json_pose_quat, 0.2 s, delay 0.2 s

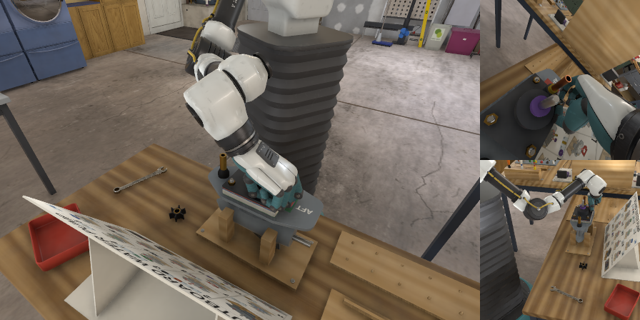R 509 -401 192, 0 -1 -100, 72 70 -1, 4, tips 17 33 106, 21 62 108, 6 43 73, -10 40 65, -21 39 59. Base. Camera 797 -609 562, -71 35 -61, 44 90 1
{"arm": {"position": [0.509, -0.401, 0.192], "rotation": [0.000, 0.390, 0.921, -0.005], "gripper": 0.004, "thumb": [0.017, 0.033, 0.106], "index": [0.021, 0.062, 0.108], "middle": [0.006, 0.043, 0.073], "ring": [-0.010, 0.040, 0.065], "little": [-0.021, 0.039, 0.059]}, "base": [0.000, 0.000, 0.000]}

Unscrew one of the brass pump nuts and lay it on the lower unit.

{"arm": {"position": [0.510, -0.400, 0.192], "rotation": [-0.001, 0.392, 0.920, -0.001], "gripper": 0.000, "thumb": [0.019, 0.041, 0.103], "index": [0.020, 0.054, 0.104], "middle": [0.006, 0.043, 0.072], "ring": [-0.010, 0.040, 0.064], "little": [-0.021, 0.039, 0.058]}}
